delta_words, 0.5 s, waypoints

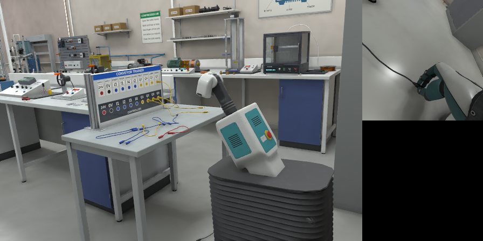R 342 1199 1698, -7 100 -6, 78 9 62, 4, tips 15 38 124, 23 56 125, 5 56 125, -10 42 56, -22 42 51. Base. Camera 1256, -1 25 97, 100 6 0

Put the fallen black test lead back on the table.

R left 2 up 10 away 1 tipaway 0 close 4t502522491i498488495m500490495r500500501l500500500 B500500500
